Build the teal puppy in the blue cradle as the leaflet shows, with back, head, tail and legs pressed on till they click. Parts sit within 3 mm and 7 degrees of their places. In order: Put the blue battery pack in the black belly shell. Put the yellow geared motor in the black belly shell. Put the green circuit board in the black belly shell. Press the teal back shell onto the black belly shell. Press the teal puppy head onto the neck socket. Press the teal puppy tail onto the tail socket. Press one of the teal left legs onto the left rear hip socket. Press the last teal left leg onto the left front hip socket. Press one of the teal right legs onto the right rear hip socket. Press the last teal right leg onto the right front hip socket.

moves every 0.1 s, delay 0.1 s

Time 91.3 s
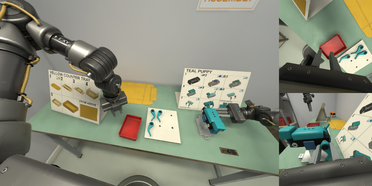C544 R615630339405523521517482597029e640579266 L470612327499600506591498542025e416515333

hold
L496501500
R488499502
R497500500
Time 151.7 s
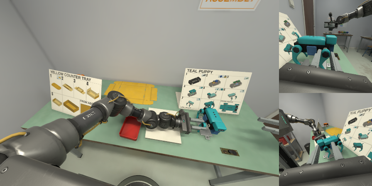C544 R639605306410510542542500591038e657568220 L590629318599500484484517403029e468595330

hold
L504499500501500500500
L507499500502501500500
L509499499
L508499499
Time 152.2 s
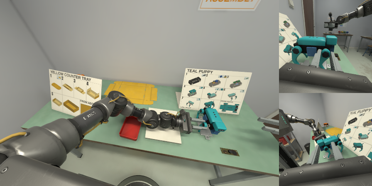C544 R639605306410510542542500591038e657568220 L592629318599500483484519403029e470595330

L507499499
L506499499
L507499499
L507500499
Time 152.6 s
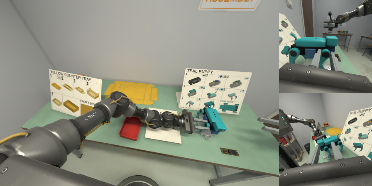C544 R639605306410510542542500591038e657568220 L594629318599500483483519403029e472595329

hold
hold
L505499500
hold
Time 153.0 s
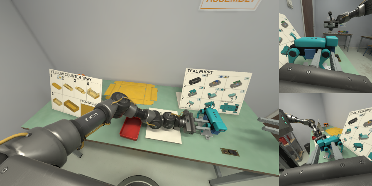C544 R639605306410510542542500591038e657568220 L595629318599500483484519403029e473596328

hold
L501499500
L497500500
L497500500
hold
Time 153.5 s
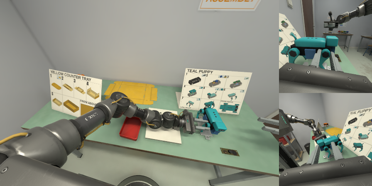C544 R639605306410510542542500591038e657568220 L594629318599500484484519403029e472596329

hold
hold
L500499500
L501499499500500500515
L501500499500500500509
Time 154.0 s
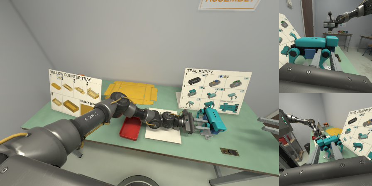C544 R639605306410510542542500591038e657568220 L594629318599500483483519403029e472596329

hold
L500500500
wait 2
L488498502
L476496504500500501509e480488513
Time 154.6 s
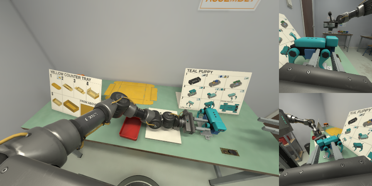C544 R639605306410510542542500591038e657568220 L594629317599500483483519403038e471595329

L469485506500499506500
L470474505500499510514
L470466505501499513500
L472467504500499513504
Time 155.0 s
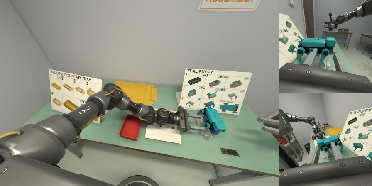C544 R639605306410510542542500591038e657568220 L584623319598507484483518403055e463585336

L476471503500499511500
L482480502500500508500
L490489502500500505500
hold
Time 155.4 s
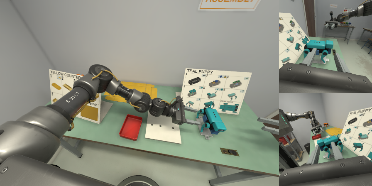C544 R639605306410510542542500591038e657568220 L574611321596523486482515403059e453564343

hold
hold
hold
hold
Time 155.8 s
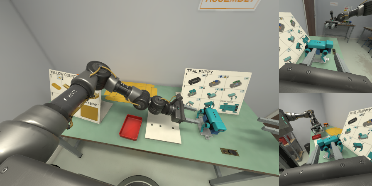C544 R639605306410510542542500591038e657568220 L573611321596524486482515403059e453563343

hold
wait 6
L500499500
hold
hold
